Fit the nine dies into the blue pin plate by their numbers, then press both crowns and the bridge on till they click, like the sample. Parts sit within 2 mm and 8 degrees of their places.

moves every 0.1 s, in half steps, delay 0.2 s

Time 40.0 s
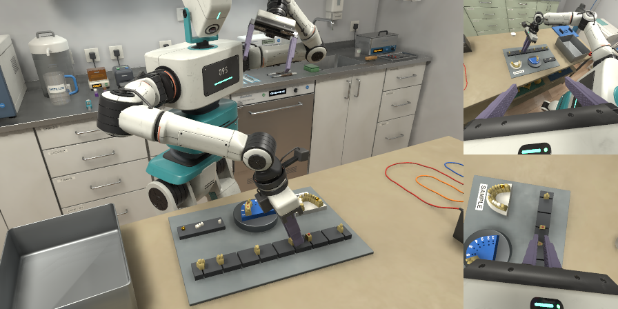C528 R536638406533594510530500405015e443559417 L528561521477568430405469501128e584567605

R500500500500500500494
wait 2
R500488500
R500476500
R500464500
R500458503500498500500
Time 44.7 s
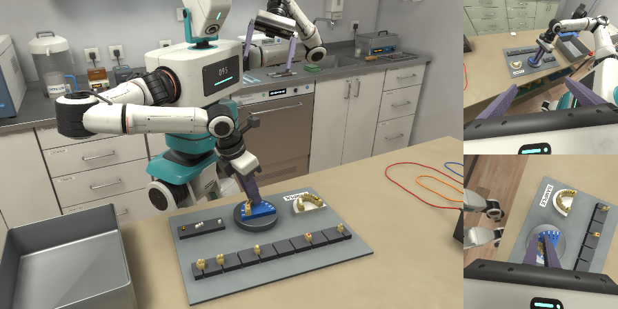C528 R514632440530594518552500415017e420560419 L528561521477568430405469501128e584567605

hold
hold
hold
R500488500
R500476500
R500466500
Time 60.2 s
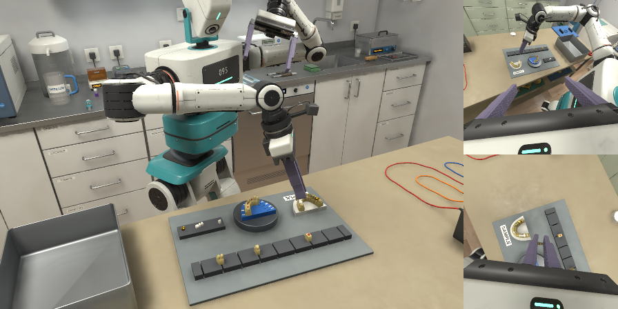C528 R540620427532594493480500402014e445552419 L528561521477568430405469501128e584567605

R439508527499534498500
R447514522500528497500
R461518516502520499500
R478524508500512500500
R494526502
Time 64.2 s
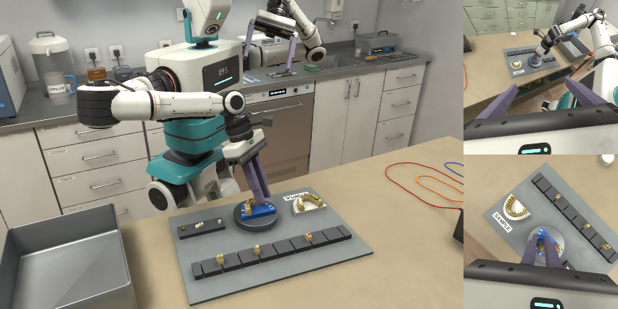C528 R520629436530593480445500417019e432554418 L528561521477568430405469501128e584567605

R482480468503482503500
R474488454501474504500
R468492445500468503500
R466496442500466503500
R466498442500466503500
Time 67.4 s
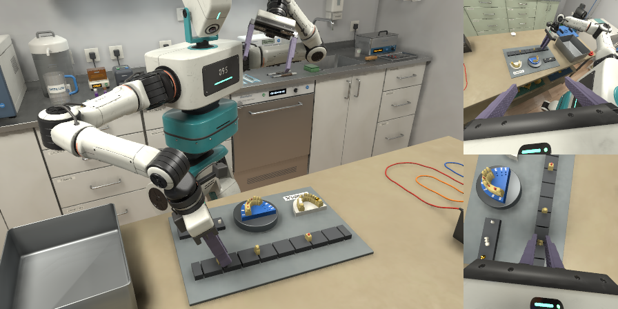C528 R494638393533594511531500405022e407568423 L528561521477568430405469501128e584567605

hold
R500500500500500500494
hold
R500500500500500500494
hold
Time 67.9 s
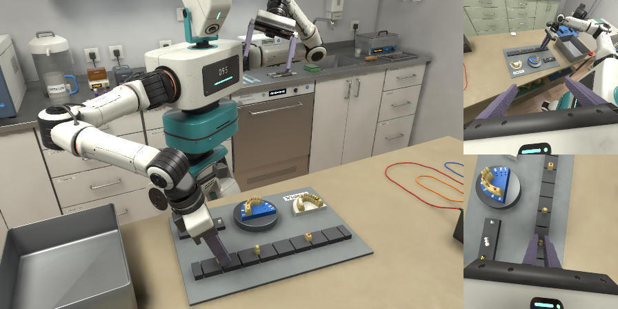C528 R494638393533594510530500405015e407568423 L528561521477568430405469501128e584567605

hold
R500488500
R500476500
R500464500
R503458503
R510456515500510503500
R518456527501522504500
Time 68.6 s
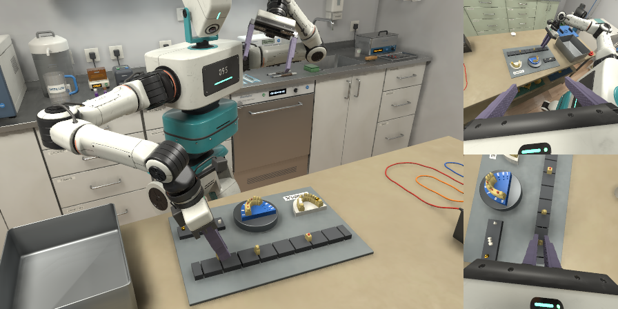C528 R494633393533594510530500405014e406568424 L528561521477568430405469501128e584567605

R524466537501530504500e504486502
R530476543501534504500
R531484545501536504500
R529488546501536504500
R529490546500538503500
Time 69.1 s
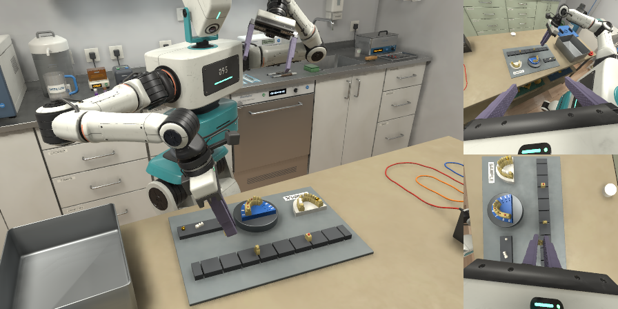C528 R499623400532595503509501400014e407565423 L528561521477568430405469501128e584567605

R529494546500538503500
R531496545500536500500
R531496545500536500500e533474492
R529498546499538498500
R529498546499538498500
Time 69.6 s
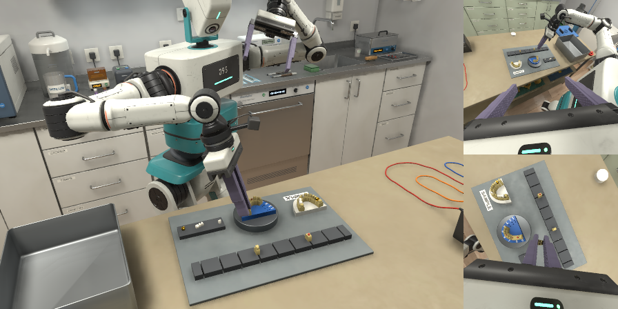C528 R507621413528596492473500404014e414561421 L528561521477568430405469501128e584567605

R529502546500536497500
R528504545499536496500
R530506543499536496500
R527508540499534496500
R522512534499528496500e552476502
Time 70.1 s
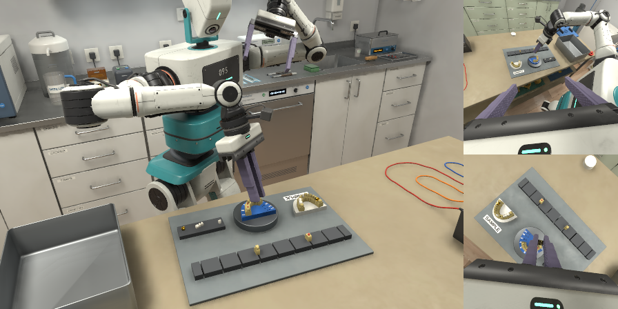C528 R516621426525595481441499419014e426554419 L528561521477568430405469501128e584567605

R517516525499520496500
R509520513500510497500
R501524504500504500500
R498520501
R500514500
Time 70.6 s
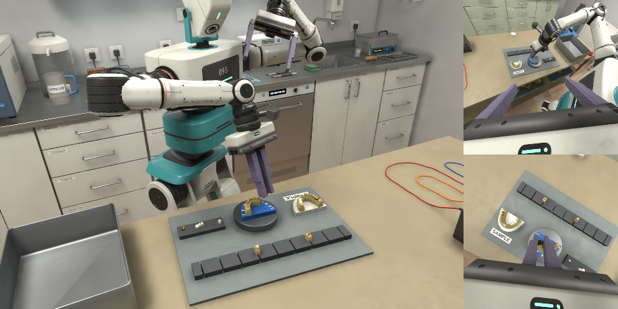C528 R521624434523594474425500434014e439549419 L528561521477568430405469501128e584567605

hold
hold
hold
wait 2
R500502500
R500504500
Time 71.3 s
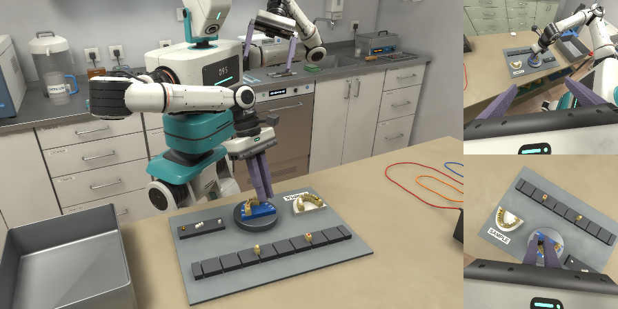C528 R521628434523594474424500435014e439550419 L528561521477568430405469501128e584567605

R498506501
R498506501
R498504501
R498504501
R498506501
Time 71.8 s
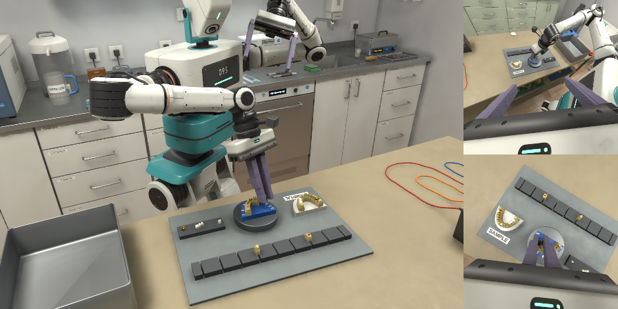C528 R521629434523594474424500435014e440551419 L528561521477568430405469501128e584567605

R498508501
R498510501
R500512500
R500512500
R501510502
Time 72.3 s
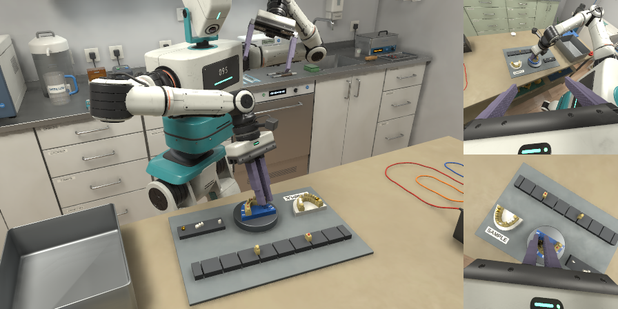C528 R520631434523594474424500435014e440552419 L528561521477568430405469501128e584567605

R501506502
R500504500
hold
hold
R500502500500500500514
R500500500500500500505
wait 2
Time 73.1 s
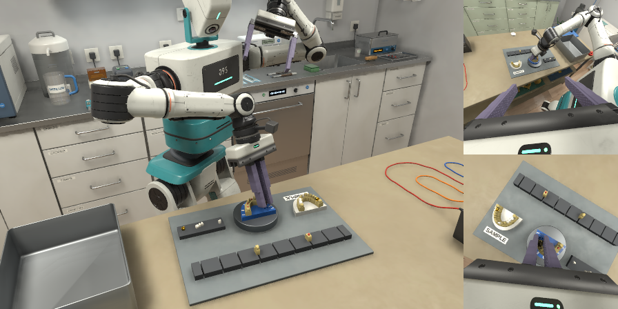C528 R521632434523594473424500435014e440552418 L528561521477568430405469501128e584567605

hold
hold
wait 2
R500488500
R500476500
R500466500
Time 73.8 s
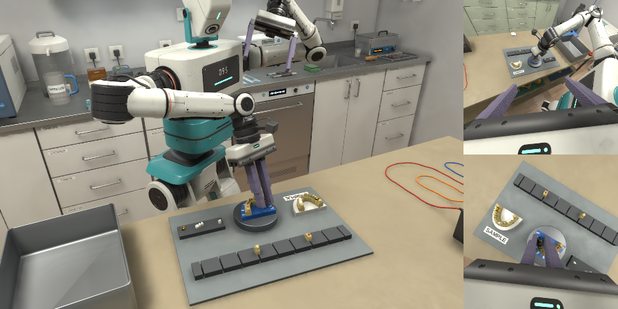C528 R521632434523594474424500435019e440552418 L528561521477568430405469501128e584567605

R502464499500498500509
R508470493501490502500
R514480485503482503500e495490504
R521488479501474504500
R526492475501468504500
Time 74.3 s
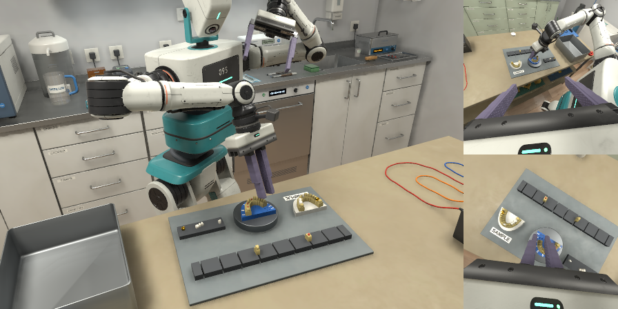C528 R521624434523594475426500432019e438550419 L528561521477568430405469501128e584567605

R526496475503466503500
R526496475503466503500
R526498475501466502500
R529500475500466500500
R527500474500466500500
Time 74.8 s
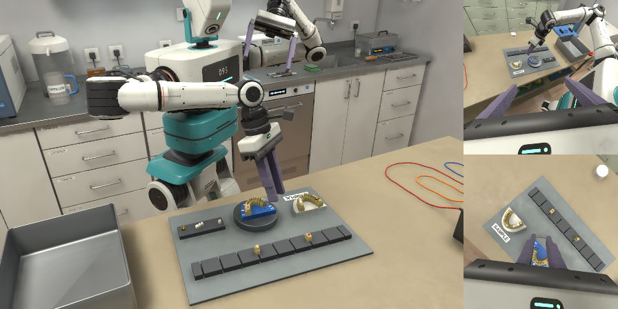C528 R528622427525595484449499414028e438550419 L528561521477568430405469501128e584567605

R526500475503466500500
R526502475502466499500
R526504475500466497500
R526504475500466497500
R527504474499466496500
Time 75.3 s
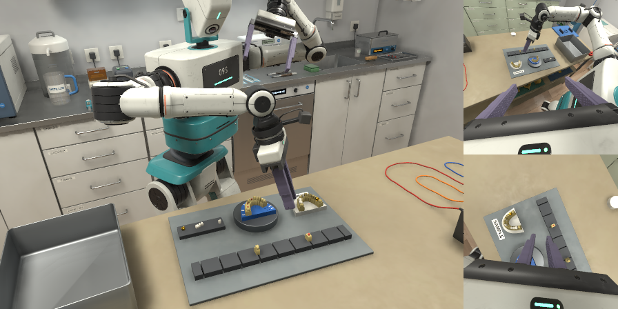C528 R535622420529596495480501402028e441553418 L528561521477568430405469501128e584567605

R527508474499466496500
R526510475499466496500e524508500
R523512478499468496500e520506501
R520514480499474496500
R517516483499480496500
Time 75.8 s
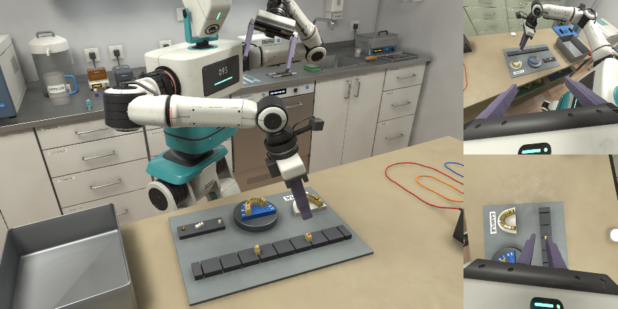C528 R543624413532595505513501401028e447556418 L528561521477568430405469501128e584567605

R511520488499486496500
R506522495
R502520499500498500500
R500510500
hold
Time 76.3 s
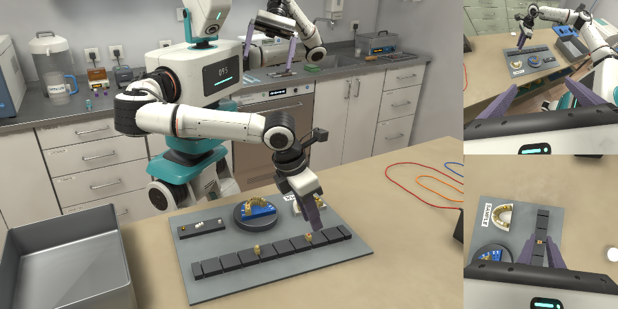C528 R547629409534594510530500405028e451560418 L528561521477568430405469501128e584567605

hold
hold
hold
R500518500
R498534501500500500493
R500534500
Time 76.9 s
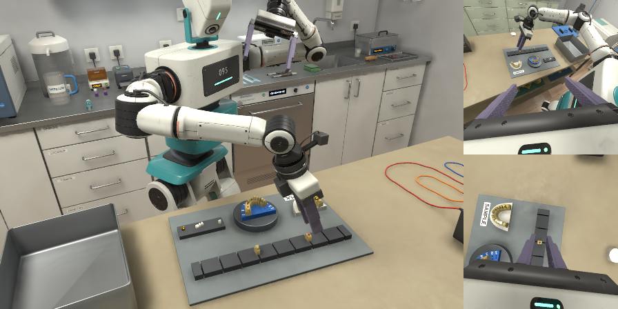C528 R547631409533594511530500405028e451560418 L528561521477568430405469501128e584567605

R500524500
R501516502
R500508500
hold
hold
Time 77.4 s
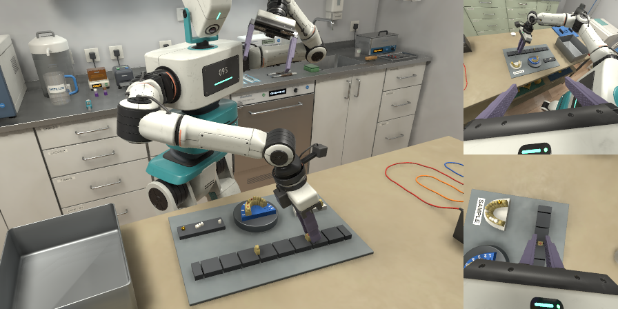C528 R547638409533594511530500405021e452563418 L528561521477568430405469501128e584567605

R500500500500500500492
hold
hold
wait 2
R500500500500500500494
hold
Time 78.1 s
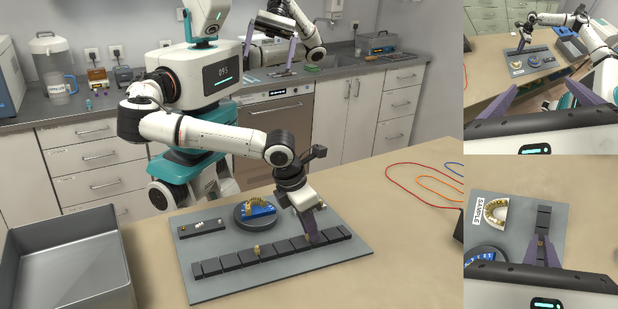C528 R547638409533594511530500405015e452563418 L528561521477568430405469501128e584567605

R500500500500500500494
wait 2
R500488500
R500476500
R500464500
R498458501500502500500
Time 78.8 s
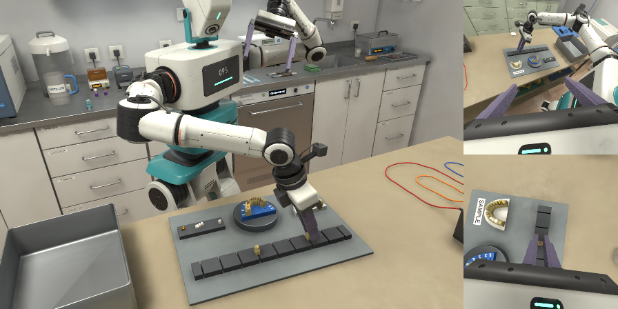C528 R547636409533594511530500405014e451563418 L528561521477568430405469501128e584567605

R492456507501512502500
R486456512501522504500
R480466517500530506500
R477478520500534506500
R476486521501536507500e484476503
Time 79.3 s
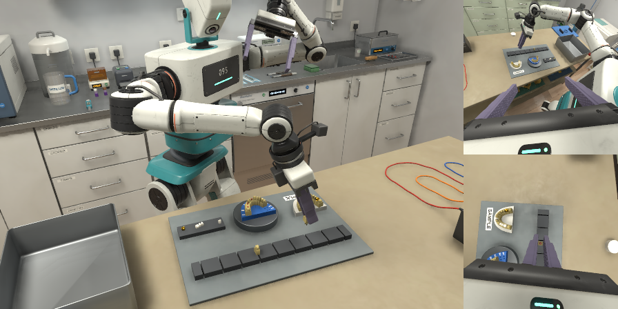C528 R545625411533594507518501402014e449558418 L528561521477568430405469501128e584567605

R476490521502538506500e487478503
R476492521501538504500e487482503
R476494521500536503500
R477494522500536503500
R477496522500538503500
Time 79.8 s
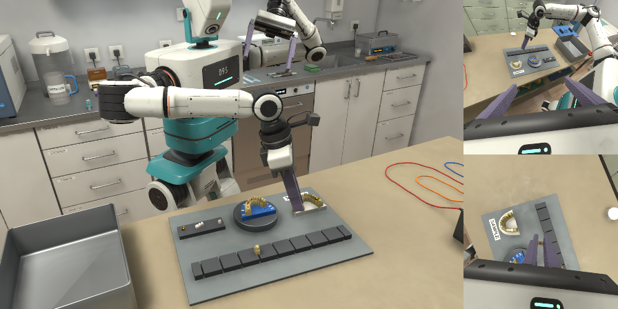C528 R538621417529596496483501401014e444552419 L528561521477568430405469501128e584567605

R477498520498538501500
R477498520498538501500
R476498521500536500500
R476500521499536498500
R476504521497538497500
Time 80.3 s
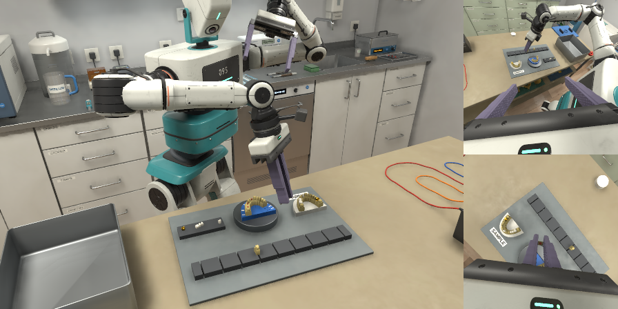C528 R531620423524596485449499414014e442549419 L528561521477568430405469501128e584567605

R479504521497538497500e504486505
R480504520497536497500e507484505
R479508518497532497500
R482512516497528497500
R486516512497522497500
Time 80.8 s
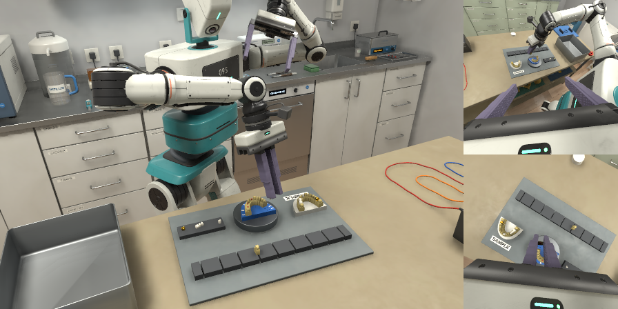C528 R525621428520594474423499437014e441547420 L528561521477568430405469501128e584567605

R492522507
R497526503500502500500
R498522501
R500512500
R501504502
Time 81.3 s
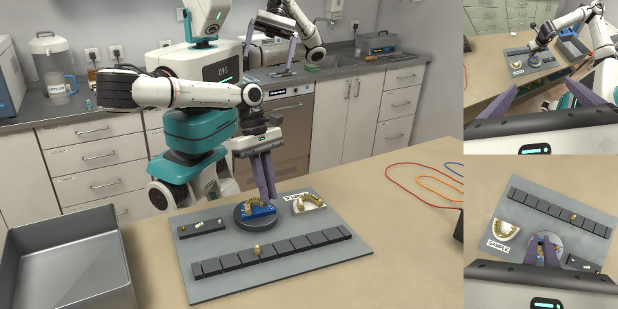C528 R522627431518594470415500447014e443547420 L528561521477568430405469501128e584567605

R500502500
hold
R500500500
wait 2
R500502500
R500504500
R500506500499502498500
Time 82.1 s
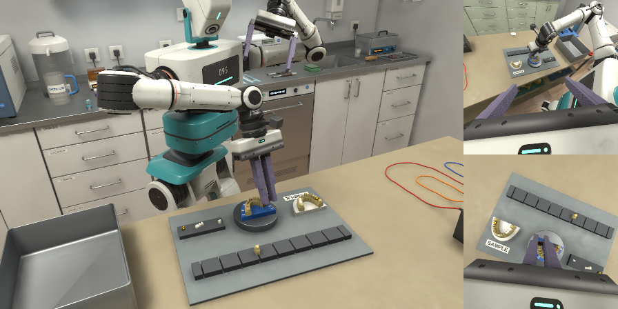C528 R523628431518594470415500447014e444548420 L528561521477568430405469501128e584567605

R500506500
R498504501500500500500
R498504504
R500506503
R500508500
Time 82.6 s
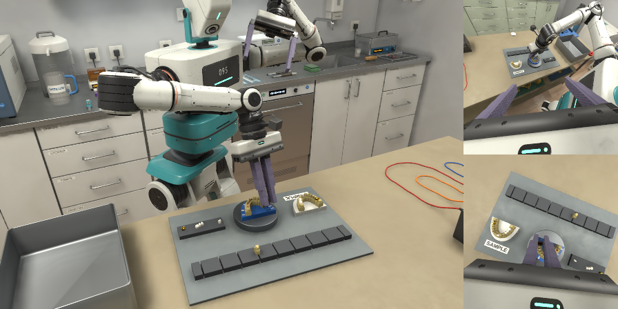C528 R522629431519594470415500448014e444549420 L528561521477568430405469501128e584567605

R500510500
R500510500
R500510500
R500512500
hold
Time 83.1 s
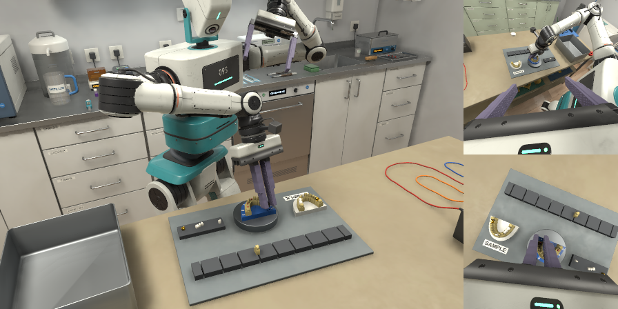C528 R522632431519594470415500448014e444549419 L528561521477568430405469501128e584567605

hold
R500502500500500500515
R500502500500500500505
R500500500
hold
R500500500
R500500500500500500492
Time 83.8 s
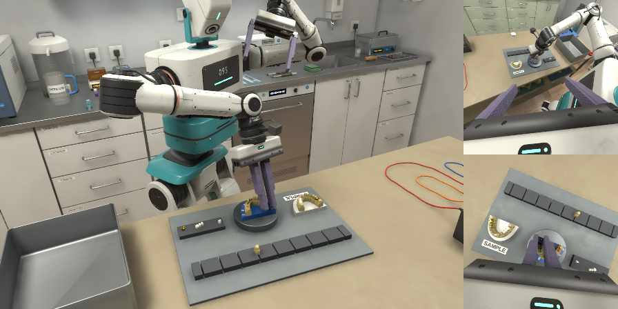C528 R522632431519593470415500448024e445550419 L528561521477568430405469501128e584567605

hold
hold
R500488500
R500476500
R500466500e490482504
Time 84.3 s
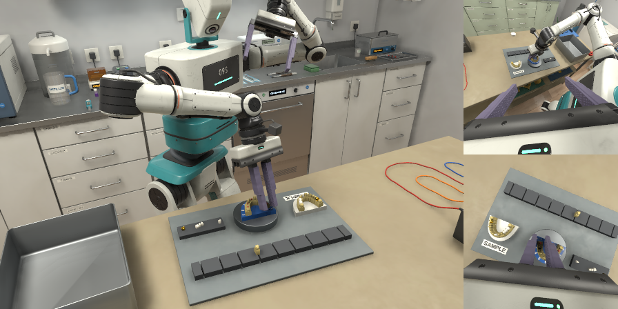C528 R522632431519593470415500448021e445550419 L528561521477568430405469501128e584567605

R499464498500498500507e490480506
R498470491501490502500
R497480484504480505500
R495488476504474505500
R495494473504470505500
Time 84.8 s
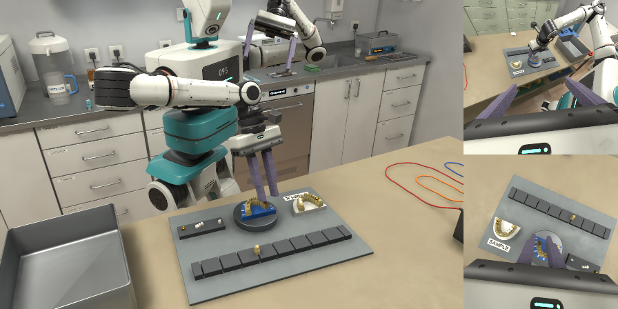C528 R522624430519594471417500445028e442547420 L528561521477568430405469501128e584567605

R494496471503466503500
R494496471501464504500
R494498471501466504500
R494500471503466503500
R494498471503466500500
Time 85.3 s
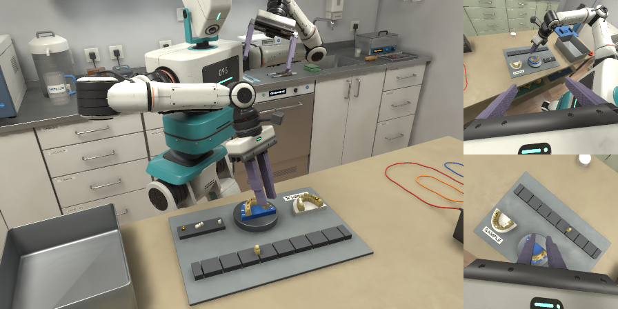C528 R520622423523595480437499422028e432551419 L528561521477568430405469501128e584567605

R494498471503466500500
R494502471500464500500
R494504471500464500500
R494502471502466499500e486504502
R494502471500466497500
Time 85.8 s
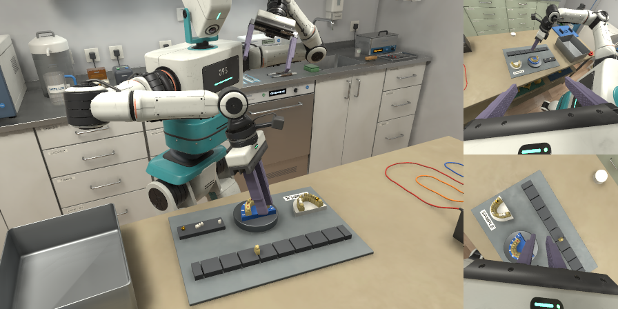C528 R519622415527596490466500406028e426555419 L528561521477568430405469501128e584567605

R494504471499464496500
R494506471500464497500
R495508470499466496500
R494510471499466496500
R493510474499468496500
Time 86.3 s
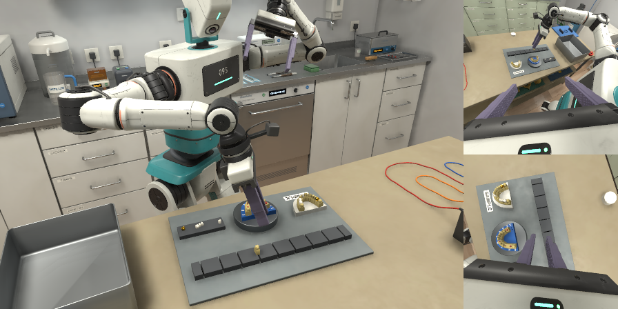C528 R517623407530595501499501400028e422558419 L528561521477568430405469501128e584567605

R495512476499472496500
R497518481499480496500
R498522489499486496500
R499520493
R497518497500498500500
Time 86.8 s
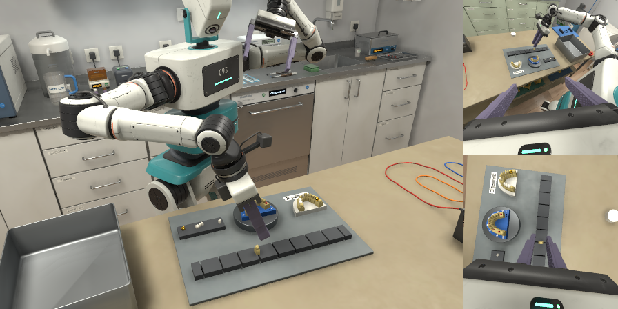C528 R515627400533594509527500404028e422561419 L528561521477568430405469501128e584567605

R500512500
hold
hold
hold
hold
